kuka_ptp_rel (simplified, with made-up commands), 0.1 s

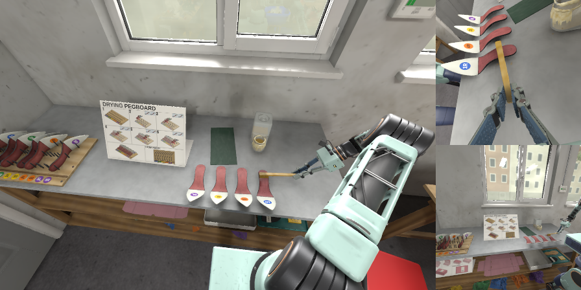R joints 39 74 3 63 25 82 44, 478 -181 46, -16 70 -69, 98 3 -20, 13. Torso joints 409. Base. Head 6 49. Camera -2 143 763, 66 7 -75, 10 -99 0

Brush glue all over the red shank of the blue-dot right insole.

PTP_REL {A1 -0.62, A2 1.78, A3 -0.27, A4 -4.13, A5 -0.29, A6 1.98, A7 1.36}
GRIP(9.1)
